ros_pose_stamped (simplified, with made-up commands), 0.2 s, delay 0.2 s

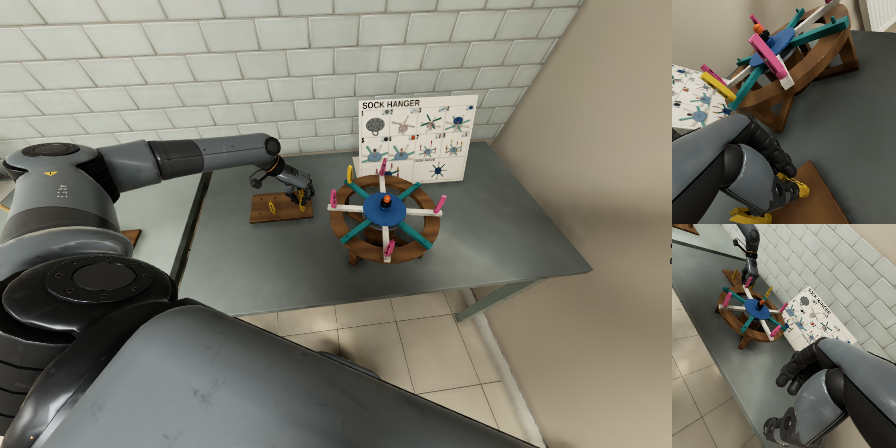R 421 -419 1152, 1 0 -100, 62 79 0, 38, tips 17 20 124, 26 74 124, 6 74 124, -13 40 67. L 555 312 869, -1 2 -100, -42 91 2, 6, tips 17 -33 124, 24 -54 125, 6 -57 124, -13 -40 67. Base. Camera 118 25 1445, 55 20 -81, 35 -94 0
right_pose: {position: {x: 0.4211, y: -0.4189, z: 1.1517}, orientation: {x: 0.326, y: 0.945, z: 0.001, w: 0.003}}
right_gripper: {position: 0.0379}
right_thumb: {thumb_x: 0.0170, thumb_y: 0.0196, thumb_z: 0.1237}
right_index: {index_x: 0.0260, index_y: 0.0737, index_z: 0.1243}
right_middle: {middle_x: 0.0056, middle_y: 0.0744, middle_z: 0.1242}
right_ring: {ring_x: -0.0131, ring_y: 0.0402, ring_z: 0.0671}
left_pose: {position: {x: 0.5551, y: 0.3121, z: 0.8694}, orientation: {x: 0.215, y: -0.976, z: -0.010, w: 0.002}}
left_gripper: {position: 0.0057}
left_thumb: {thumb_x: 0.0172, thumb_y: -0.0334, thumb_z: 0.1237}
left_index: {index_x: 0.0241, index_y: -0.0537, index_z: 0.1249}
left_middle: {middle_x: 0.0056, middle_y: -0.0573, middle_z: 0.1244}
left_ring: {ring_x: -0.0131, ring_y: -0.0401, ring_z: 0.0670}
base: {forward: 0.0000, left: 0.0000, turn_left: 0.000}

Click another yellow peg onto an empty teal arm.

right_pose: {position: {x: 0.4210, y: -0.4190, z: 1.1518}, orientation: {x: 0.326, y: 0.945, z: 0.001, w: 0.003}}
right_gripper: {position: 0.0380}
right_thumb: {thumb_x: 0.0169, thumb_y: 0.0190, thumb_z: 0.1239}
right_index: {index_x: 0.0263, index_y: 0.0740, index_z: 0.1242}
right_middle: {middle_x: 0.0056, middle_y: 0.0746, middle_z: 0.1243}
right_ring: {ring_x: -0.0131, ring_y: 0.0402, ring_z: 0.0675}
left_pose: {position: {x: 0.5552, y: 0.3122, z: 0.8692}, orientation: {x: 0.216, y: -0.976, z: -0.010, w: 0.002}}
left_gripper: {position: 0.0000}
left_thumb: {thumb_x: 0.0175, thumb_y: -0.0418, thumb_z: 0.1212}
left_index: {index_x: 0.0241, index_y: -0.0519, index_z: 0.1233}
left_middle: {middle_x: 0.0056, middle_y: -0.0520, middle_z: 0.1228}
left_ring: {ring_x: -0.0131, ring_y: -0.0401, ring_z: 0.0627}
